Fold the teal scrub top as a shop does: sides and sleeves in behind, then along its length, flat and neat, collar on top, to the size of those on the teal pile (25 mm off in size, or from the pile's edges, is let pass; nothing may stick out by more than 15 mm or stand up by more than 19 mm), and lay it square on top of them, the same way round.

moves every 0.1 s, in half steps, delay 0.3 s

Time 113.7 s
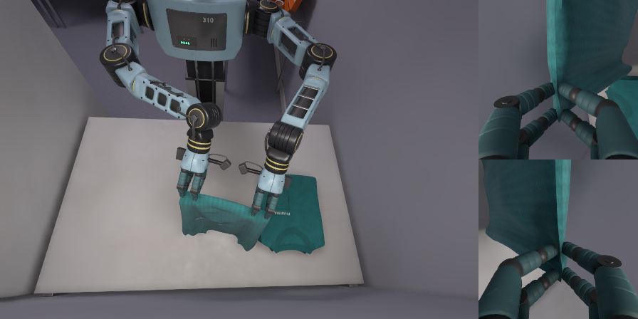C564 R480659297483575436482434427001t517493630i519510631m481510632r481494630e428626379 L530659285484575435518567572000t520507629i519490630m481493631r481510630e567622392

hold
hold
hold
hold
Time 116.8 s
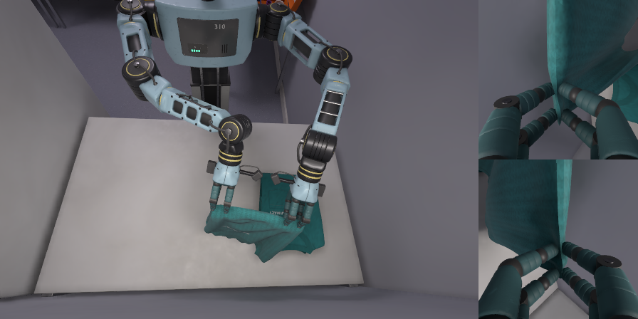C564 R513660286491574434490433426001t517493630i519510631m481510632r481494630e458626359 L564659279491574434510567574000t520507629i519490630m481493631r481510630e592622390

B520519525
B510510512
hold
hold
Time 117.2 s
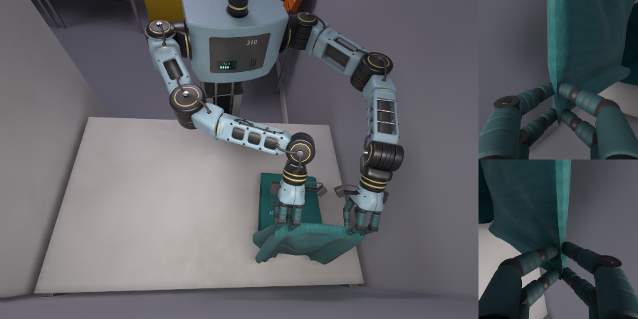C564 R551660278498574433499433426001t517493630i519510631m481510632r481494630e481626345 L602659277498574433501567574000t520507629i519490630m481493631r481510630e614622392

hold
hold
hold
hold
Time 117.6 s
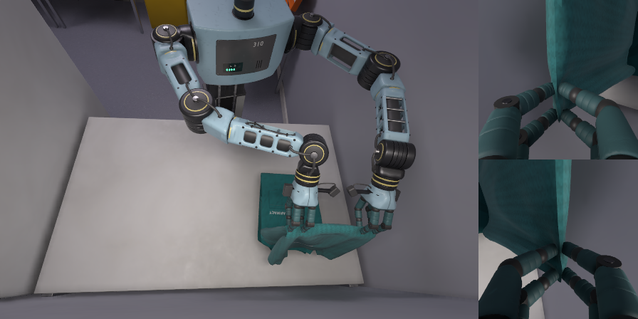C564 R553659278499574433499433426001t517493630i519510631m481510632r481494630e483626345 L604658278499574433501567574000t520507629i519490630m481493631r481510630e615622392

hold
hold
hold
hold
